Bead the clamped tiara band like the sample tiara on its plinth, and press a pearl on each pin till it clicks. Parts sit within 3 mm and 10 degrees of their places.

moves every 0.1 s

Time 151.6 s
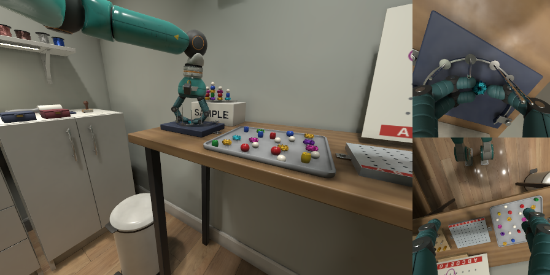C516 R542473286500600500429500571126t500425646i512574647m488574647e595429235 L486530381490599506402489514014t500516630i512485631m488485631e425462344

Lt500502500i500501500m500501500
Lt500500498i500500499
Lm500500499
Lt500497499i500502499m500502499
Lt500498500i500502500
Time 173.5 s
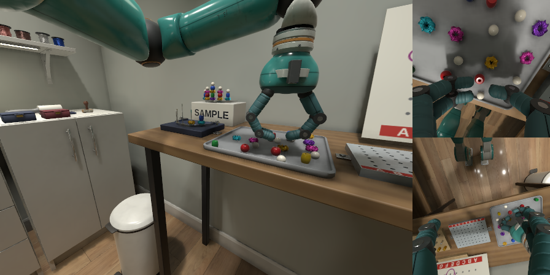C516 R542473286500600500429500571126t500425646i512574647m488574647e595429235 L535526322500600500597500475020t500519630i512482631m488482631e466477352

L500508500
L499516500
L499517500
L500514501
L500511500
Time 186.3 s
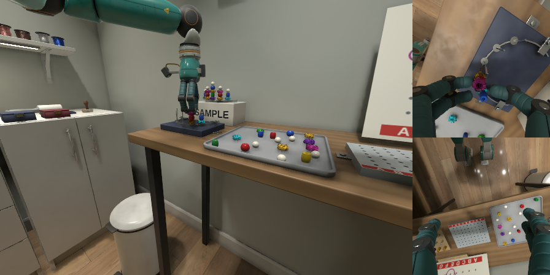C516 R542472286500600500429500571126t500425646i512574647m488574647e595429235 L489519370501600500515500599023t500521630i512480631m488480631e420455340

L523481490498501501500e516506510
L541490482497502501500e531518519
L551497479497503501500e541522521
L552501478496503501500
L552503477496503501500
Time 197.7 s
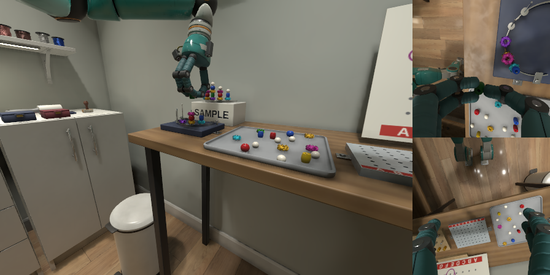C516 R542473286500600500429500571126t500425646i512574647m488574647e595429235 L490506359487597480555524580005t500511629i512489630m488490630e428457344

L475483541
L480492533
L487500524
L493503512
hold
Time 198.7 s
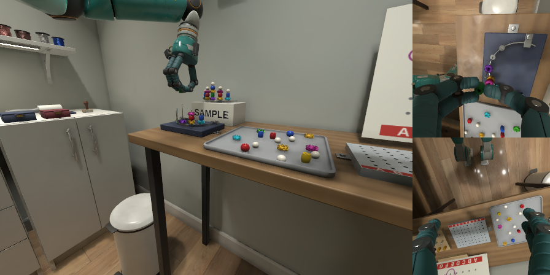C516 R542473286500600500429500571126t500425646i512574647m488574647e595429235 L482504372487597480555523580005t500512629i512489630m488490630e426456344

L501516500
L501517501
L500515501
L500513500
L500512500
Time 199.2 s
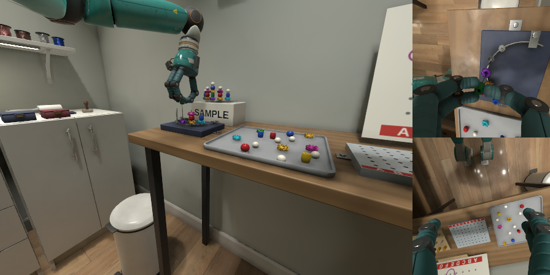C516 R542473286500600500429500571126t500425646i512574647m488574647e595429235 L482513372487597480555524580005t500512629i512489630m488490630e426458344

L500514500
L500518500
L500519500
L500518500
L500514500
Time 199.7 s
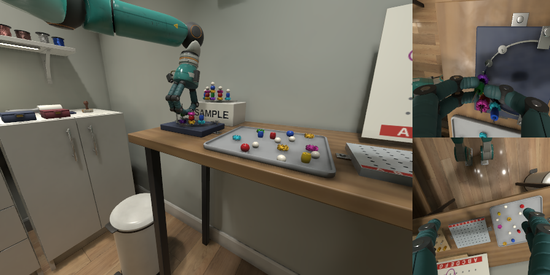C516 R542473286500600500429500571126t500425646i512574647m488574647e595429235 L482522372487597480555524580005t500512629i512489630m488490630e426460344

L500510501e501498500
Lt500499500i500501500e501497500
Lt500501500i500499500m500499500
L500500500t500503500i500498500m500498500
Lt500504500i500496500m500496500
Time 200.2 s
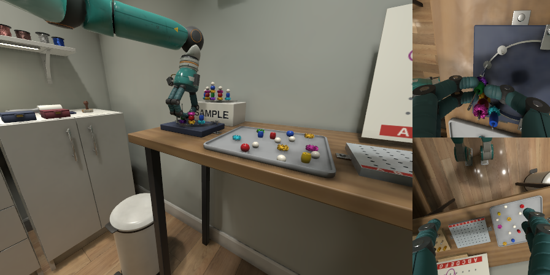C516 R542473286500600500429500571126t500425646i512574647m488574647e595429235 L482524372487597480555524580007t500513630i512488631m488489630e426459344

Lt500504500i500496500m500496500
hold
Lm500498500
hold
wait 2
L502488499
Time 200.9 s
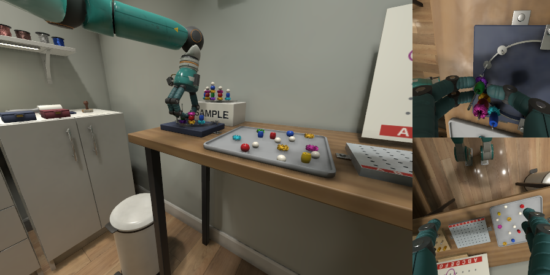C516 R542473286500600500429500571126t500425646i512574647m488574647e595429235 L482523372487597480555524580015t500516629i512484631m488485631e426459344

L505477496501501500500t500504500i500496500m500496500
L517473487502501499500t500505500m500495500
L530476477503501498500t500504500m500496500
L539485471503501497500
L543494468503501497500
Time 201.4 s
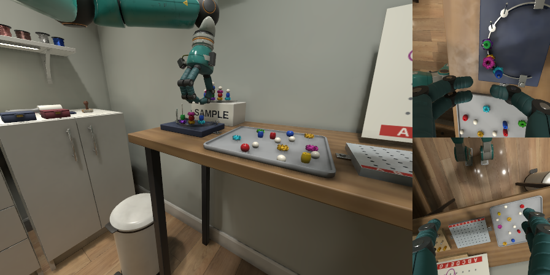C516 R542473286500600500429500571126t500425646i512574647m488574647e595429235 L496512362490598486558518580024t500521629i512481631m488480631e430458346

L545501467504501497500
L545505467504501497500
L544507467503502497500e533509510
L544510467503502497500
L543512467504501497500
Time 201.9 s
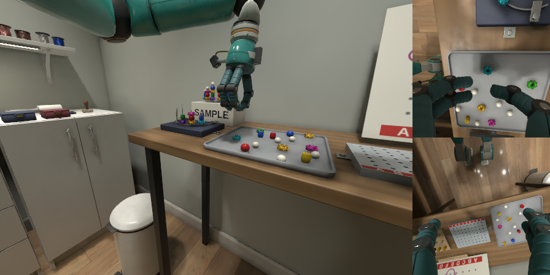C516 R542473286500600500429500571126t500425646i512574647m488574647e595429235 L521516344495600493561509579024t500521629i512480631m488480631e447464351

L542514468504501497500
L540516470503501496500
L536517474503501497500
L527516480503501498500
L518514487502501498500
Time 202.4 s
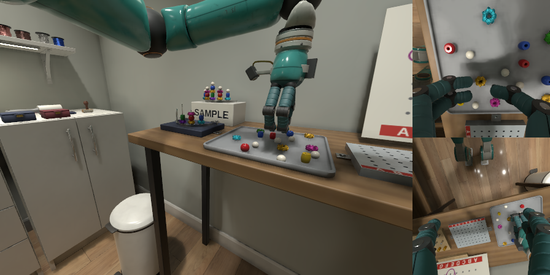C516 R542473286500600500429500571126t500425646i512574647m488574647e595429235 L540524330499600500562501578024t500521629i512480631m488480631e468472352

L509509493
hold
hold
hold
L499508501
L499516502
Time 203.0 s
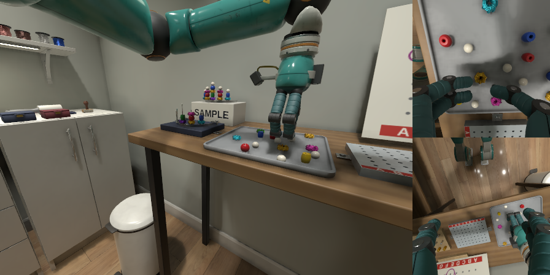C516 R542473286500600500429500571126t500425646i512574647m488574647e595429235 L541527329500600500562500578024t500521629i512480631m488480631e470474352

L499517502
L500514501
L500511500
L500508500t500495500i500505500m500504500
Lt500494500m500505500
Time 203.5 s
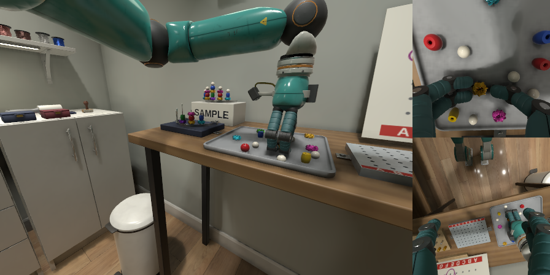C516 R542473286500600500429500571126t500425646i512574647m488574647e595429235 L541534329500600500562500578022t500520629i512481631m488481630e469477352

Li500505500m500505500
Lt500499500i500505500m500505500
Lt500501500i500501500m500501500
Lt500500499m500501499
L500500501
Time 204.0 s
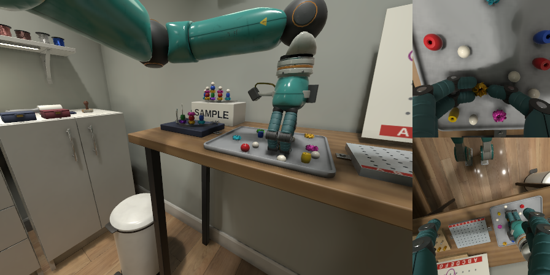C516 R542473286500600500429500571126t500425646i512574647m488574647e595429235 L541534329500600500563500578016t500518630i512486630m488484630e469478352

L497494502t500497499i500501500m500502500
L493485505
L484477511500499499500t500498499e481482502
L474473519m500502499
L465473525500499500500i500502499m500502499
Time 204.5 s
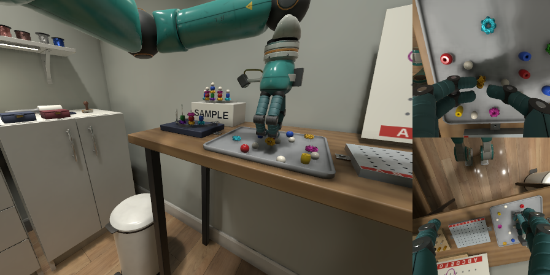C516 R542473286500600500429500571126t500425646i512574647m488574647e595429235 L534525334501600500562499579013t500516629i512486631m488485631e460471352

L460475529t500499500
L458475531500499500500t500498501i500503500m500503500
L458477531500498500500t500496501i500504500m500504500
L457480531t500496501i500504501m500504501
L456481532500499501500t500496500i500505500m500505500
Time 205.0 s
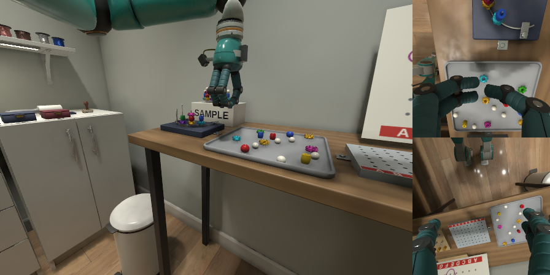C516 R542473286500600500429500571126t500425646i512574647m488574647e595429235 L513513349501600500560499580007t500513629i512490630m488489630e436460348

L456483532500499501500t500496500i500505500m500505500
L472490521t500496500i500505500m500505500
L491497507t500496500i500503500m500504500
Lt500500499i500501500m500501500
L501500500500500500500t500499499i500502499m500502499
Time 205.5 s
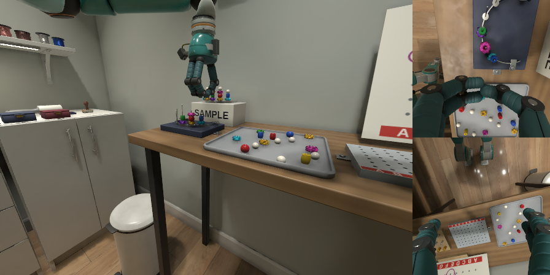C516 R542473286500600500429500571126t500425646i512574647m488574647e595429235 L499508360501600500559500581000t500507630i512495631m488495631e426455343

L506502497500495500500t500501499i500500499m500499499
L515506491500486500500t500506500i500493500m500493500
L527510484500479500500t500512502i500486501m500486501
L537514479500475500500t500512502i500485501m500486501
L542517477499472500500t500508501i500490500
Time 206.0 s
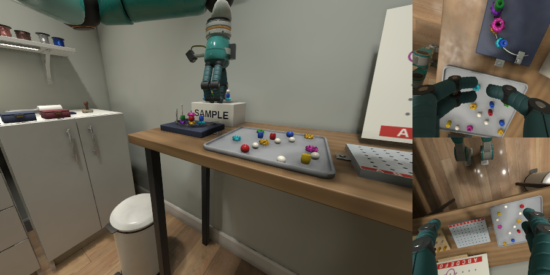C516 R542473286500600500429500571126t500425646i512574647m488574647e595429235 L510512354500600500534500594016t500518630i512485631m488484631e435461348

L543519476499471500500
L542520476500471500500t500501499
L539520477500472500500
L531519483500477500500e533511502
L521519488500482499500
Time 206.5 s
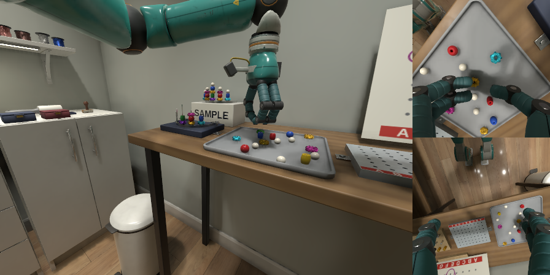C516 R542469281500600500430500571126t500425646i512574647m488574647e595425230 L532519337499600500484500599024t500521629i512480631m488480631e458466348

L511513494500488499500
L503506498
hold
hold
L501508499
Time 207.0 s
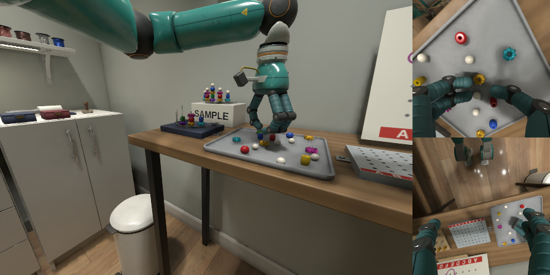C516 R542470281500600500430500571126t500425646i512574647m488574647e595425230 L535523336500600500474500596024t500521629i512480631m488480631e461469348

L502516499
L501518500
L501514500
L500511500
L500508500t500495500i500504500m500505500
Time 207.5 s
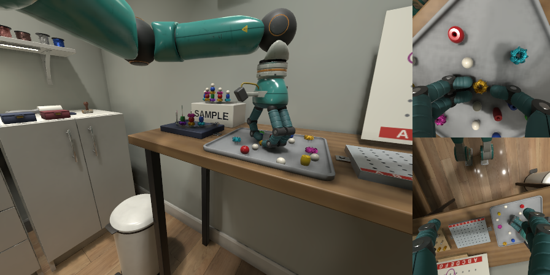C516 R542470281500600500430500571126t500425646i512574647m488574647e595425230 L535530335500600500474500597024t500521629i512480631m488480631e461472348

Lt500494500i500505500
Li500505500m500505500
Lt500499500i500505500m500505500
Lt500501500i500501500m500501500
Lt500500499i500501499m500501499
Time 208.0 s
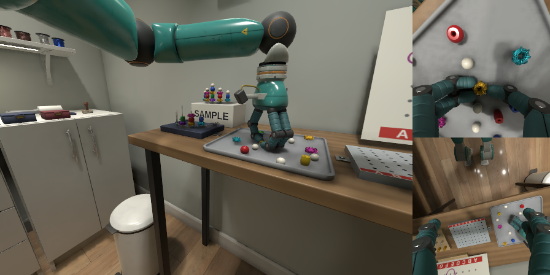C516 R542470281500600500430500571126t500425646i512574647m488574647e595425230 L536531335500600500474500597015t500517630i512484631m488485631e462473348

L499500501m500500499
L495494503500503500500t500498499i500502500m500501500
L490486506500507500500m500501500
L481479512500511500500
L471475518500515500500
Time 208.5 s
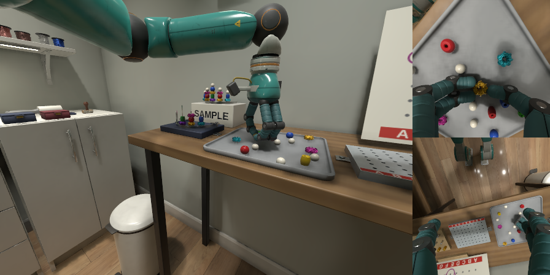C516 R542470281500600500430500571126t500425646i512574647m488574647e595425230 L531526338500600500483500599015t500517629i512484631m488485631e456469348

L462473523500518500500
L458472526500519500500
L456473527500519501500
L456474527500520501500
L455476528500520500500
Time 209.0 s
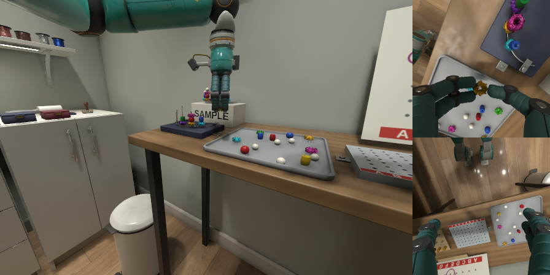C516 R542470281500600500430500571126t500425646i512574647m488574647e595425230 L508511352500600500519500598015t500517629i512484631m488485631e434457343

L454477528500520500500
L456480526500520501500
L460484524501519501500
L468492520501516500500
L477498515500513500500
